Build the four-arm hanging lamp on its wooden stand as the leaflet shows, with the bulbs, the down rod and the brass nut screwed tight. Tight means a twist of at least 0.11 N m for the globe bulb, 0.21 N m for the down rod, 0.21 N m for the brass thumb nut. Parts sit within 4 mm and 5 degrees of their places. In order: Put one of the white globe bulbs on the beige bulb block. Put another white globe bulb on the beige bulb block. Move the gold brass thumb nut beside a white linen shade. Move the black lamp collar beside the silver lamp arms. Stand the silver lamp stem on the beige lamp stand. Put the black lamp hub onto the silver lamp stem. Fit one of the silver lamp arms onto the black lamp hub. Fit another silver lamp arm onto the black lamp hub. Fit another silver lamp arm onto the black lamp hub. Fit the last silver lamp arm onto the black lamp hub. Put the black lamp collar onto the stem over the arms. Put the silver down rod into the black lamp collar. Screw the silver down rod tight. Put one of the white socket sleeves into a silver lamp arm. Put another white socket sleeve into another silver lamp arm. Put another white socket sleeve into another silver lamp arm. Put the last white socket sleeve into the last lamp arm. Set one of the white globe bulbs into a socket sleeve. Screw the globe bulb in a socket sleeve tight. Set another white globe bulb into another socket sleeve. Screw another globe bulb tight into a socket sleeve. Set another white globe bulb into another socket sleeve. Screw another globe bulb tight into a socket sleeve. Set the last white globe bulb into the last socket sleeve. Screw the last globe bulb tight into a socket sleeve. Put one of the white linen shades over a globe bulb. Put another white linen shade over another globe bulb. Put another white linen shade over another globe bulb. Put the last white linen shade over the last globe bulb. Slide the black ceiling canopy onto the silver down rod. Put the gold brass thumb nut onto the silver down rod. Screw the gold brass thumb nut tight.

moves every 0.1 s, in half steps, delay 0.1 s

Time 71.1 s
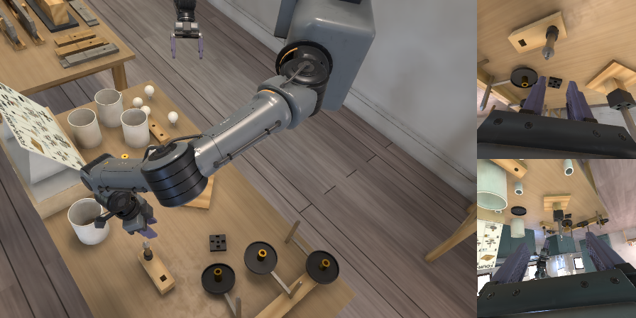C551 R477702535511562422599500514094e540628596 L468741363537593507482500598036e494626336

L519514384498490504500
L524524388498490504500
L531536391498490504500e537522475
L538548401498490505500
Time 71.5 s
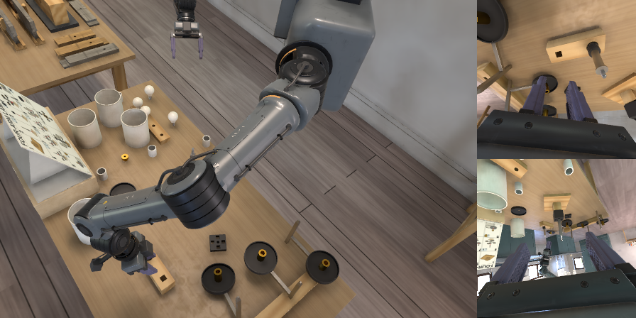C551 R477702535511562422599500514094e540628596 L472745337535593510474500597036e502629329

L545558406498490504500
L548566414498490504500
L551572422498490505500
L552572429498492504500
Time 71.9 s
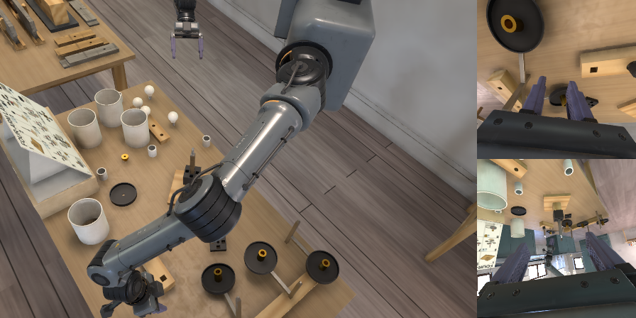C551 R477702535511562422599500514094e540628596 L482758317531594511466500594036e507636328

L547564434498492504500
L535550448498494504500
L525536463498496504500
L513520482
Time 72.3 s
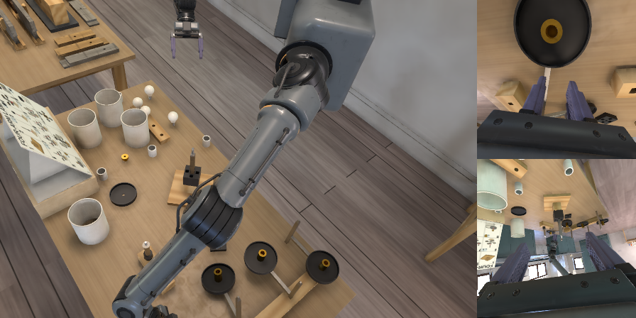C551 R477702535511562422599500514094e540628596 L491771304529595512462500592036e508646330

hold
L498500499
hold
L503504499
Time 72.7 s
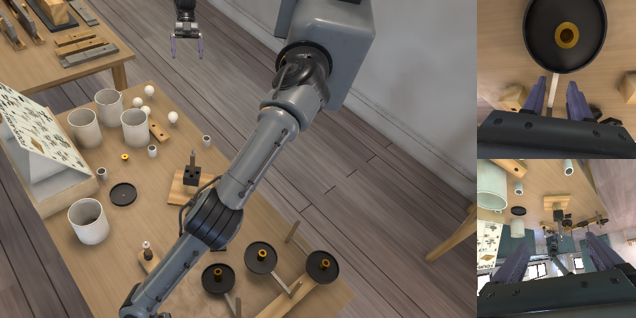C551 R477702535511562422599500514094e540628596 L492773302528595512461500592036e509647330

L509520500500498500500
L514536502
L515542505
L511538505
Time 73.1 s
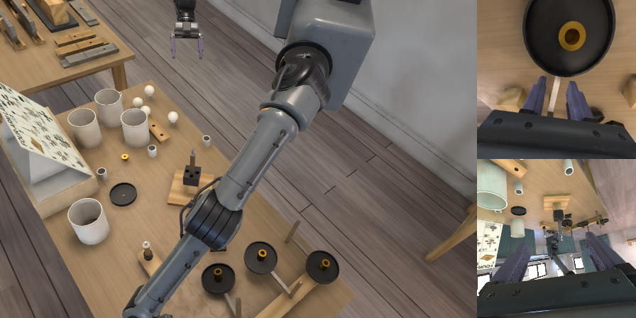C551 R477702535511562422599500514094e540628596 L494778302528595512460500592036e509653333

L505522502
hold
hold
L500498500500500500464
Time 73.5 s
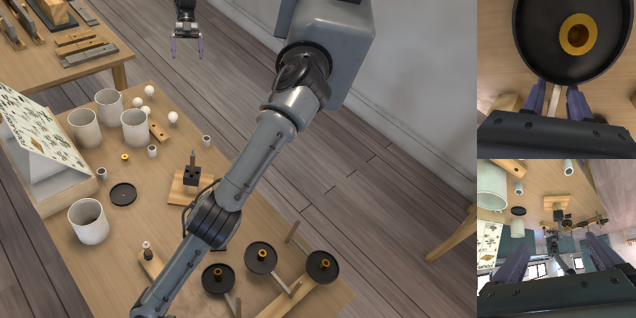C551 R477702535511562422599500514094e540628596 L496782303528595512460500592036e509656335

L500500500
hold
hold
hold
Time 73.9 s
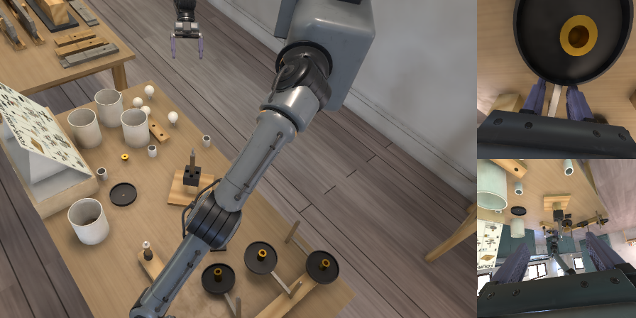C551 R477702535511562422599500514094e540628596 L495782303528595512460500592025e509656335

hold
hold
hold
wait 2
L493476497
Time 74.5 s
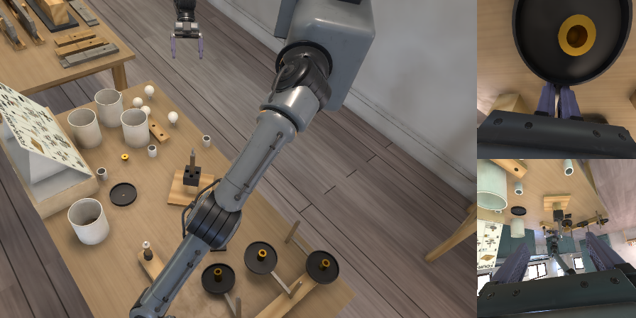C551 R477702535511562422599500514094e540628596 L495782303528595512460500592012e509656335

L485450493
L481436489
L480438495
L476444515500502500500
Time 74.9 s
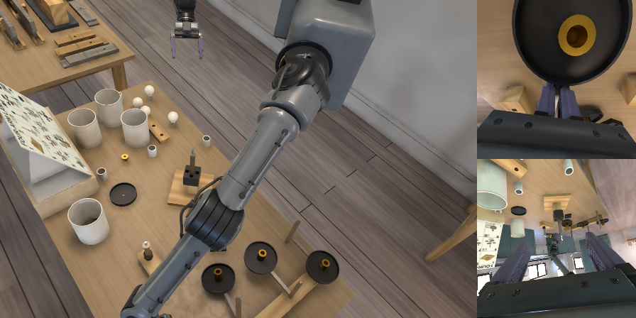C551 R477702535511562422599500514094e540628596 L492770301527595512460500592012e509645329

L468450536499506502500
L460454565498508504500
L452456588498510505500
L448458597498510505500
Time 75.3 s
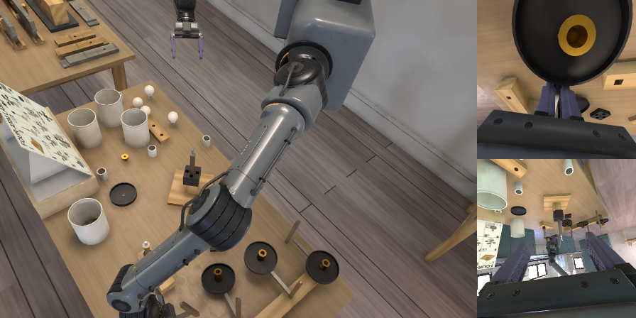C551 R477702535511562422599500514094e540628596 L483759315525596509466500594012e511634325

L447456599499510506500e490472498
L447456599499512506500e488474503
L447456599499512506500e479484508
L449456600499512506500
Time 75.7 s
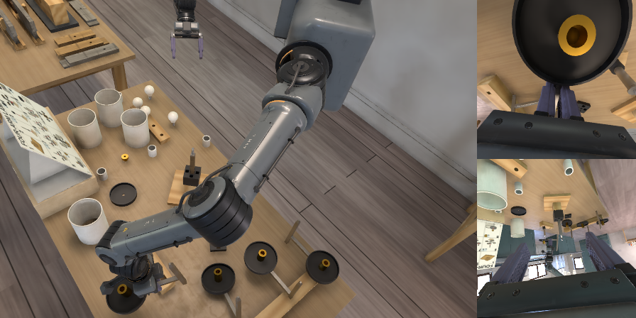C551 R477702535511562422599500514094e540628596 L472750337521598506474500597012e508628325

L449458600499512506500
L453460604499512506500
L458464608499510506500
L465470612499510506500
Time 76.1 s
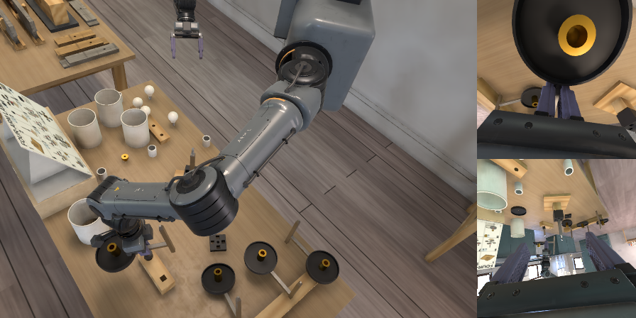C551 R477702535511562422599500514094e540628596 L462741360516599503482500598012e501627330

L474476616499512508500e452498538
L484484618499512508500e450498543
L492490619499512506500
L501494619499512506500
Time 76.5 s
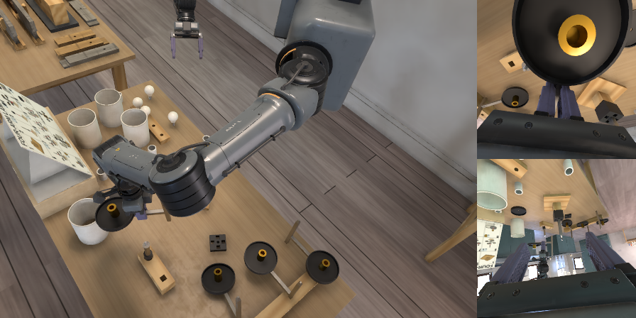C551 R477702535511562422599500514094e540628596 L458737386511599501491500600012e491627339

L505498621501512507500
L506500619501512507500
L506500619501512507500e451514574
L507498621501510507500e451510585
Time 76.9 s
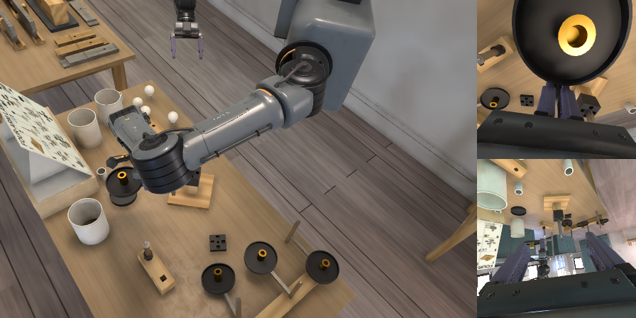C551 R477702535511562422599500514094e540628596 L459737412506600500501500600012e480631354

L508498620501510507500
L510500614501510507500
L517506600499510506500
L528512559
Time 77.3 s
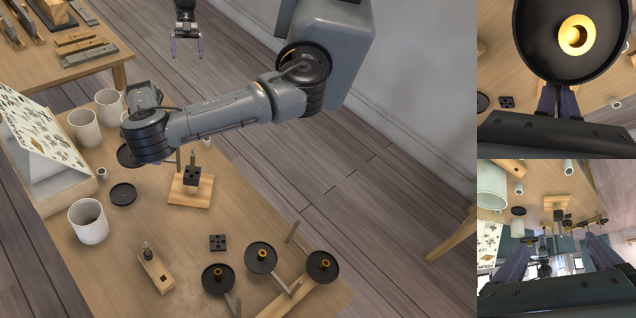C551 R477702535511562422599500514094e540628596 L462738437501600500508500600012e472634373

L537518521501502503500
L527520499
L511516496
L500508500
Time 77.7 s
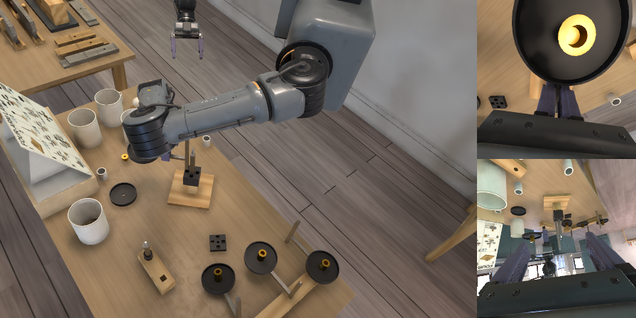C551 R477702535511562422599500514094e540628596 L468741439500600500509500600012e472638375

hold
hold
hold
L501510498498500499500
L503520499
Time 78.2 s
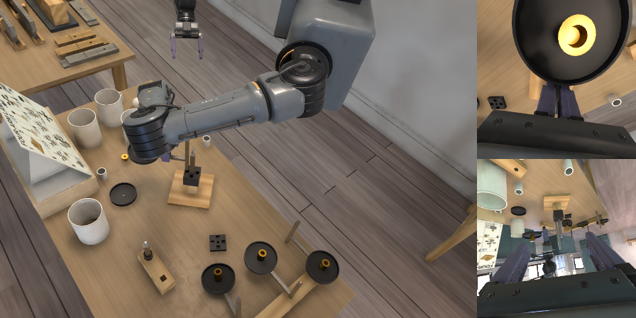C551 R477702535511562422599500514094e540628596 L468742439500600500509500600012e472638375

L502522501
L500516500
L498508499
hold
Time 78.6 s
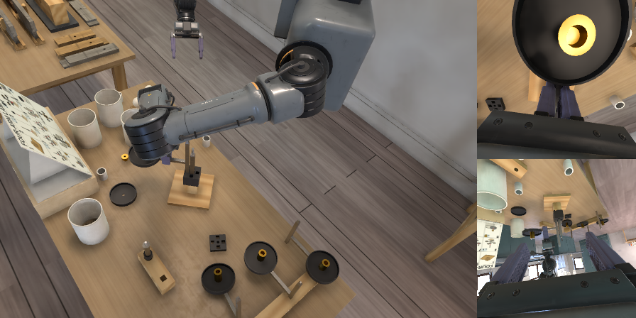C551 R477702535511562422599500514094e540628596 L468746439500600500509500600012e473640376

hold
L500526500
L500550500
L502546501e502520514
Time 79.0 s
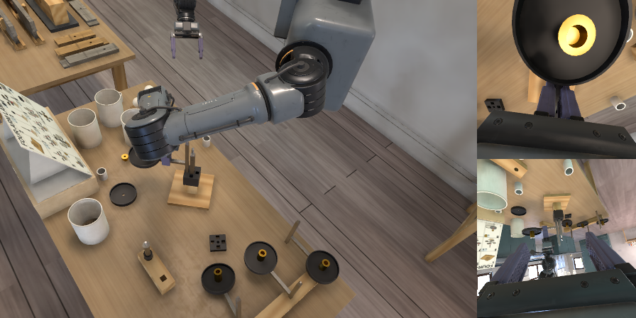C551 R477702535511562422599500514094e540628596 L468751439501600499509500600012e473644377

L501530498
L498514499
hold
hold
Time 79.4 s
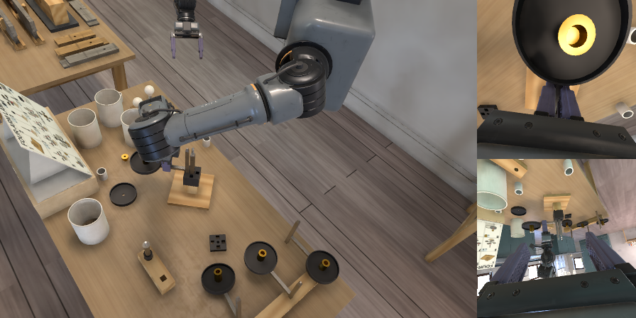C551 R477702535511562422599500514094e540628596 L468756439501600500509500600012e474645379

L500502500499500502520
hold
hold
hold
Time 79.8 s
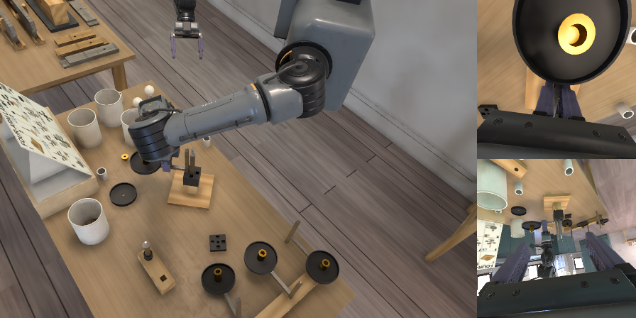C551 R477702535511562422599500514094e540628596 L468756439500600499509501600029e474645379

hold
hold
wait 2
L500472500
L500442500
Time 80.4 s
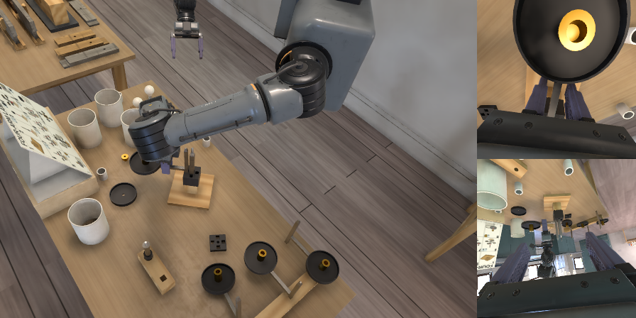C551 R477702535511562422599500514094e540628596 L468756439500600499509501600032e473644378

L498420499
L500408500501500498500
L500396500
L498390499e491432485
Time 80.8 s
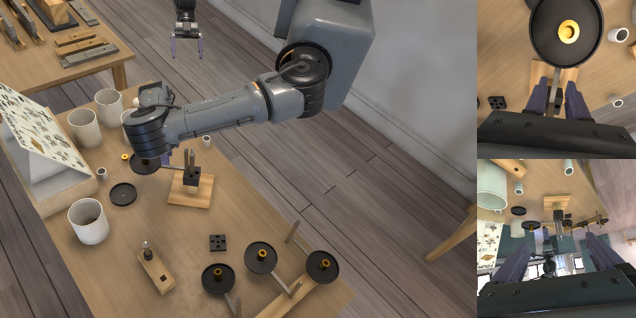C551 R477702535511562422599500514094e540628596 L468737439500600500509500600032e472634373

L498394499e490414493
L500404500e493408497
Re500498500 L503424499e497424501
L500446500e500450500
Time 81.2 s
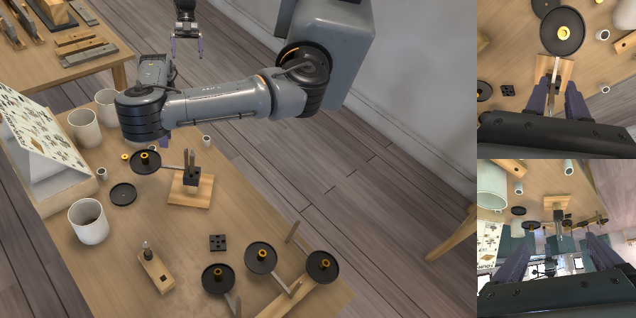C551 R477702535511562422599500514094e540628596 L468715439500600500509500600032e470616372

L500472500
hold
L502500501500500500500
hold
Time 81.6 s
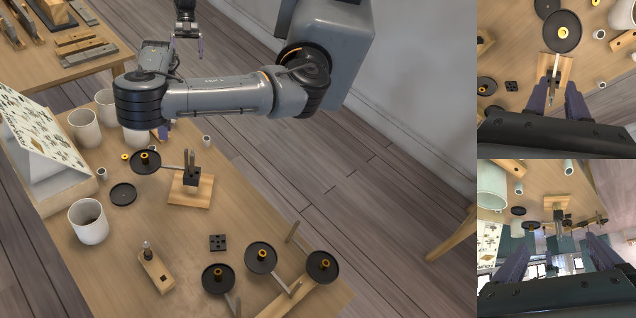C551 R477702535511562422599500514094e540628596 L468710439500600500509500600032e471613372

hold
B501496507
B502491521
B503484535
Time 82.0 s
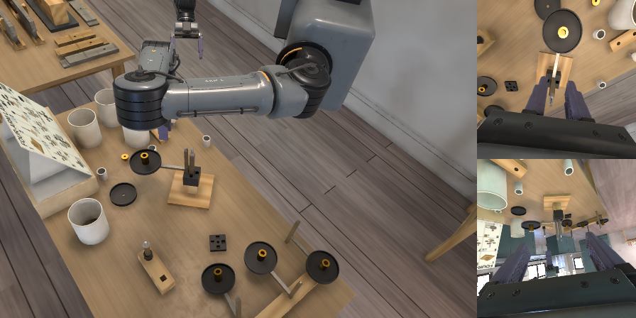C551 R476702535512562423599500516094e536628597 L468710438500600500507500600032e473613371

B504478548
L499500502 B505474558
B506471566
B507469570
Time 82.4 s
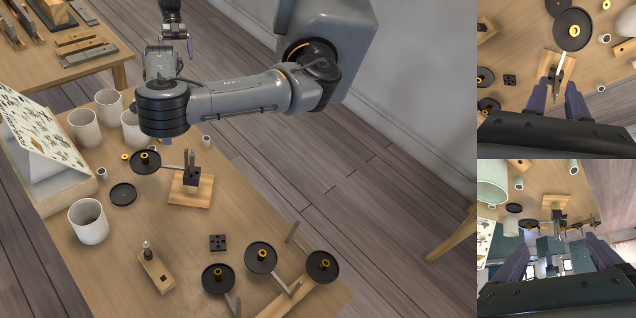C551 R464702529524562425595500531094e512628600 L472710433500600500492500600032e488613366

B507468572
B506469570
B506471565
B505474557
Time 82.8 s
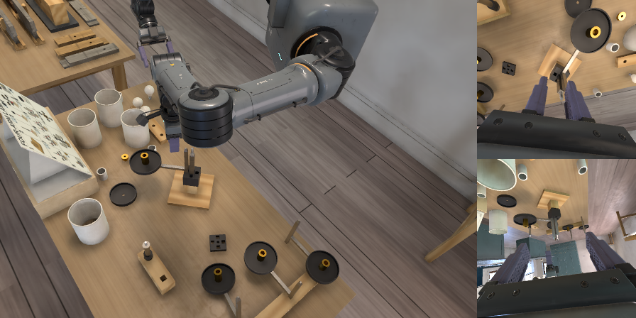C551 R450702518540562433586500551094e482628597 L478710426500600500470500596032e508613364

B504479547
B503485535
B502491521
hold
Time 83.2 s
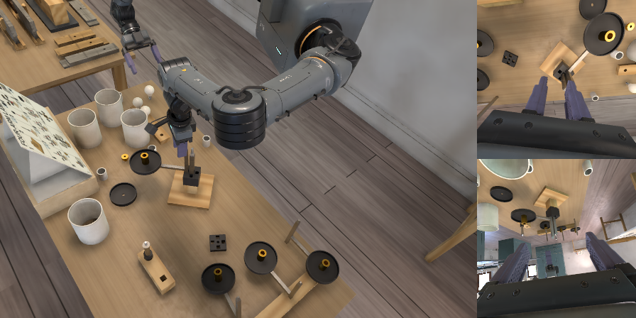C551 R442702510548562438579500562094e466628594 L482710422500600500458500591032e519613365

hold
hold
hold
hold
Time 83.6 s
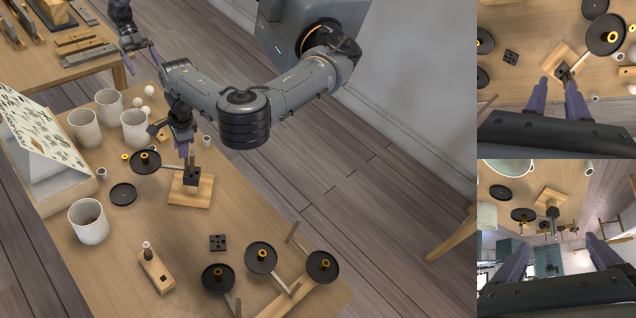C551 R442702510549562439579500562094e466628594 L483710422500600500458500591032e519613365

L510514483502510499500
L522528462502520496505
L535544438501530494500
L541556424503540493500
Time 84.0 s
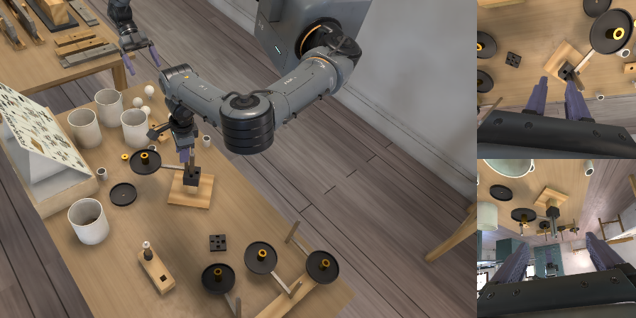C551 R442702510549562439579500562094e466628594 L486714417502600501468500595032e524616361

L549564413501546492500
Re500498500 L550566408500548490500e549516469
Re500496500 L550568408500548490500e544514476
L550568405500548493500e547524476
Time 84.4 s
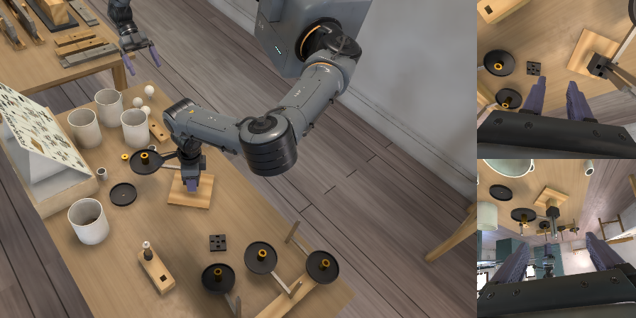C551 R442702510549562439579500562094e466628594 L496728397510600500502500600037e535620354

L550566405499548491500e546534479
L550566405497548490500e549546482
L548566406497550492500
L550568405495550493500e537530490
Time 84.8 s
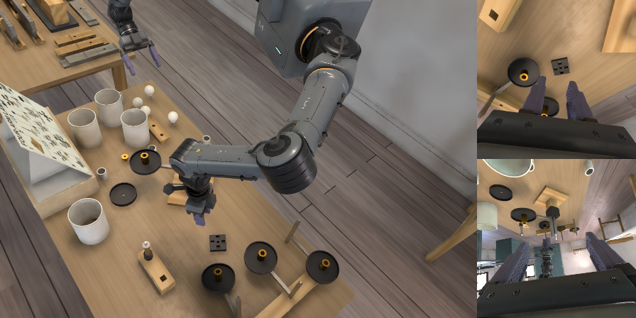C551 R442702510549562438579500562094e466627594 L507743376515599494537500593037e545628350

L549568403494548492500e533532494
L549568403494548492500e535534494
L548566406494550495500e534532496
L547564407494548495500e533534498
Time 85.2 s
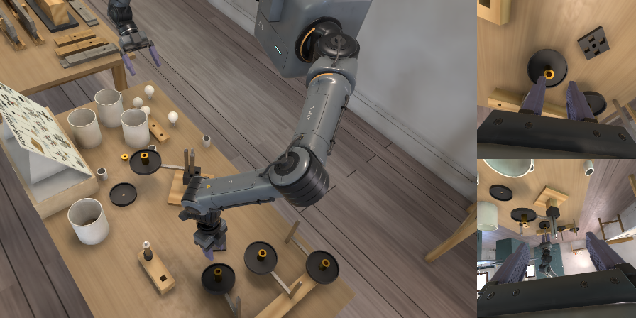C551 R442702510549562439579500562094e466628594 L518758355517597484569500573037e552636349

L540558415492544496500e527530500
L535550428493538497500
L524534448496526498500
L516522467497516500500
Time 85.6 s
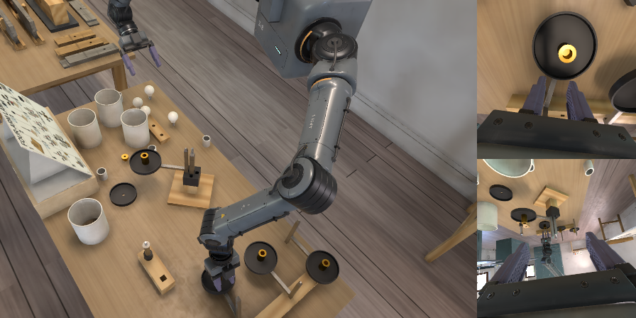C551 R442702510549562439579500562094e466628594 L526770337515596475588500548037e556641349

L504510485498510501500
hold
L500500500
hold
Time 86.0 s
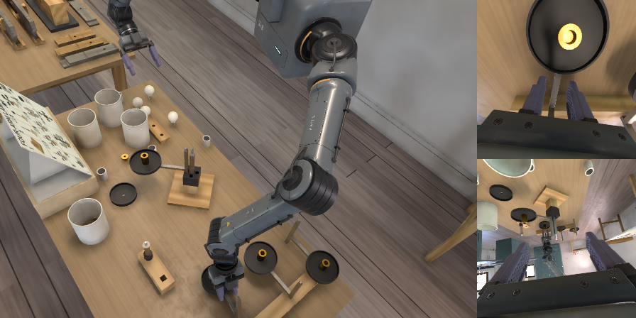C551 R442702510549562439579500562094e466628594 L528772334513595473590500543037e556641349

L502504499
L505520494500498500500
L509536489
L508542487
L505538489
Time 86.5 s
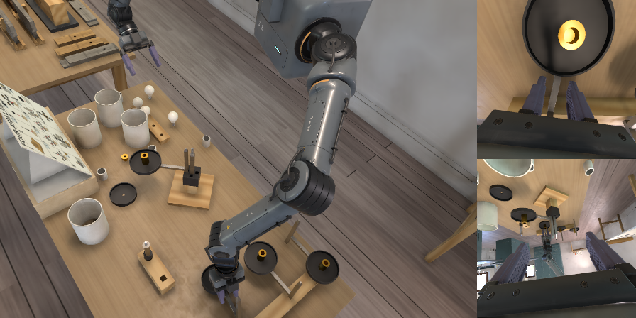C551 R442702510549562439579500562094e466628594 L529778332513595473590500544037e554646351

L503522493
hold
hold
L500500500500500500464
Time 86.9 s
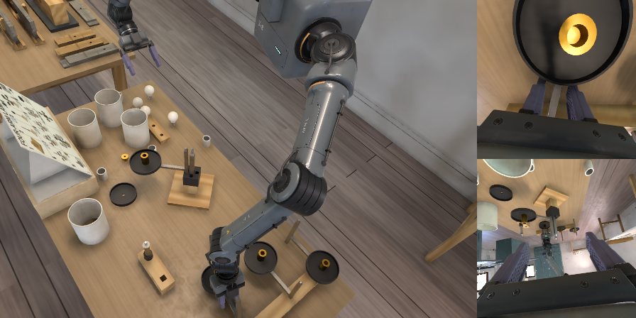C551 R442702510549562439579500562094e466628594 L529782331513595473590500544037e553648352

hold
hold
hold
hold
hold
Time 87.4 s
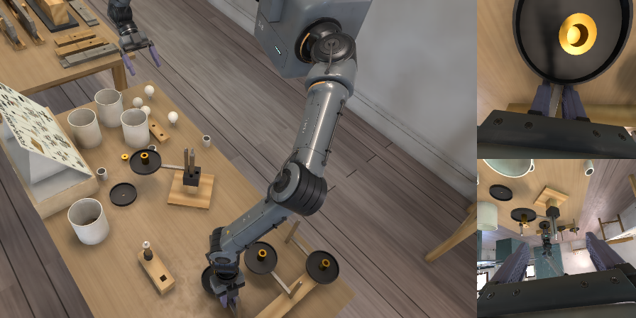C551 R442702510549562439579500562094e466628594 L529782331513595473590500544012e553648352

hold
hold
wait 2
L496474508
L492446516
